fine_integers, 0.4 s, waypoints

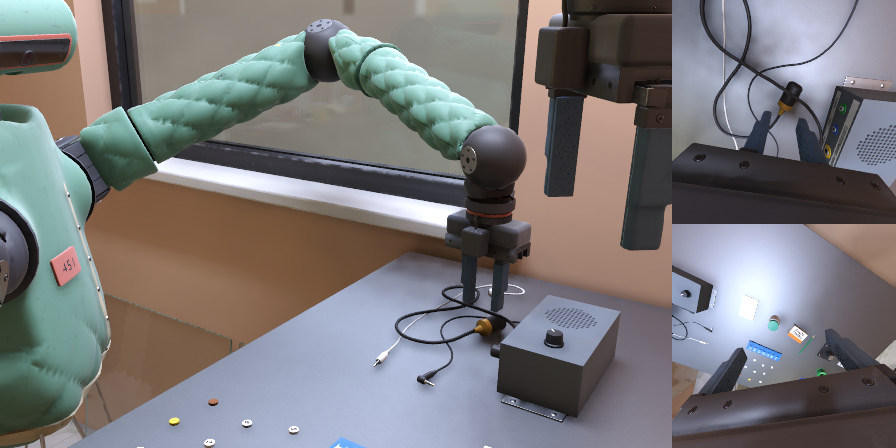R 683 -565 1239, 0 0 -100, 0 -100 0, 110. L 760 -108 964, 0 0 -100, 68 -73 0, 36. Camera 471 -983 1361, 8 95 -30, 100 -8 0
68274,-56468,123915,-31404,-8,28,11000,76036,-10755,96361,29205,11546,-24,3568

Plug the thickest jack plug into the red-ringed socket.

68290,-56483,123910,-31396,1,37,11000,76037,-10798,98271,29174,11664,-5,3568
